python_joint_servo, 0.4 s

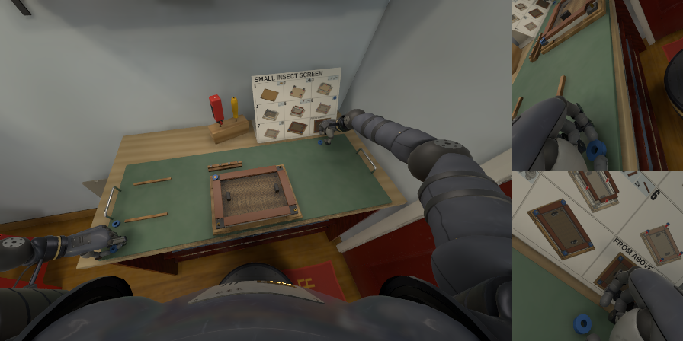R joints 73 33 -97 41 95 -31 -3, 733 -328 857, 0 0 -100, 98 18 0, 21, tips 16 21 106, 17 72 107, 6 43 74, -10 40 66, -21 40 59. L joints 89 109 -135 101 135 -39 -103, 237 477 826, 0 0 -100, -54 84 0, 9, tips 18 -29 106, 18 -64 108, 7 -44 70, -9 -40 62, -21 -39 56. Torso joints 756. Base. Head 0 55. Camera 122 0 1456, 57 0 -82, 0 -100 0
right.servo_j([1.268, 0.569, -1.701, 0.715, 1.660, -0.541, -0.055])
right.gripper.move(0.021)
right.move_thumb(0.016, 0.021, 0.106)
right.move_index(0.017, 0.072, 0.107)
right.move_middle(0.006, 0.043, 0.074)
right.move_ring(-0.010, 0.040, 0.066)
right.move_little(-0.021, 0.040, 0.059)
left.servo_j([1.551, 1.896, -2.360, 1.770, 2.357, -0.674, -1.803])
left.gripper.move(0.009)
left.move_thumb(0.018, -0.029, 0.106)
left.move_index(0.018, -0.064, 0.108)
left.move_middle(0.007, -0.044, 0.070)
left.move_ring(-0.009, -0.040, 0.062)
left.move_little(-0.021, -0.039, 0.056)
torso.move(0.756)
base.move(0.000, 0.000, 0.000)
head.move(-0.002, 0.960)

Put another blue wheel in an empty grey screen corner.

right.servo_j([1.267, 0.566, -1.699, 0.710, 1.662, -0.542, -0.060])
right.gripper.move(0.022)
right.move_middle(0.006, 0.043, 0.073)
right.move_ring(-0.010, 0.041, 0.066)
left.servo_j([1.451, 1.945, -2.163, 1.887, 2.248, -0.703, -1.621])
left.gripper.move(0.000)
left.move_thumb(0.018, -0.034, 0.104)
left.move_index(0.019, -0.056, 0.105)
left.move_middle(0.007, -0.044, 0.066)
left.move_ring(-0.010, -0.041, 0.058)
left.move_little(-0.020, -0.039, 0.053)
